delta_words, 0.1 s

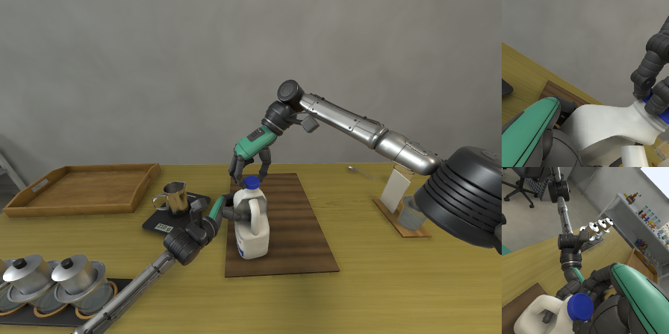R 2 293 404, 0 100 1, -94 0 -33, 32, tips 13 24 124, 24 72 125, 4 69 125, -10 43 56, -22 42 51. L -4 409 432, 91 26 32, 33 2 -95, 62, tips 16 -5 124, 21 -81 125, 4 -82 126, -12 -83 121, -28 -84 109. Base. Head 0 24. Camera 704, 0 53 85, 100 0 0

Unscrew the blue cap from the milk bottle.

R near 1 tipaway 0 close 15t506535486i498479494m501483493r500500500l500500500 L left 1 down 2 near 1 tipnear 1 close 15t502458492i499523495m500515497r500504500l500502500
